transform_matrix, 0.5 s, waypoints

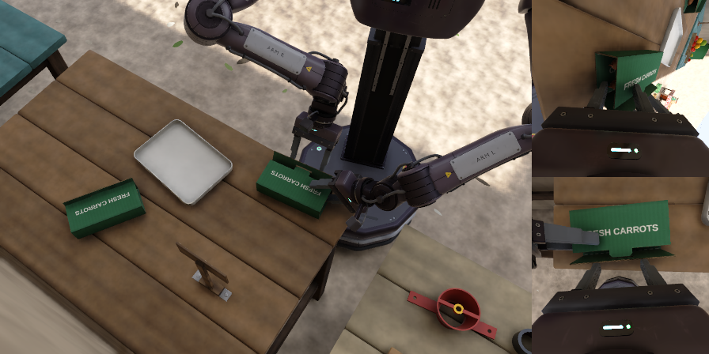R 366 -151 54, 46 -9 -88, -20 -98 0, 72. L 431 -100 34, -15 -75 -64, -14 -63 77, 46. Base. Camera 984 -43 1082, -46 -17 -87, -29 96 -3
right matrix: 0.866 -0.204 0.457 0.366 -0.183 -0.979 -0.091 -0.151 0.466 -0.005 -0.885 0.054; gripper: 0.072
left matrix: 0.979 -0.137 -0.153 0.431 -0.205 -0.626 -0.752 -0.100 0.007 0.768 -0.641 0.034; gripper: 0.046
base: 0.000 0.000 0.000

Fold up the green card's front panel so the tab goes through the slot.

right matrix: 0.864 -0.209 0.459 0.386 -0.187 -0.978 -0.093 -0.156 0.468 -0.005 -0.884 0.056
left matrix: 0.976 -0.144 -0.165 0.431 -0.219 -0.623 -0.751 -0.100 0.005 0.769 -0.639 0.026; gripper: 0.047
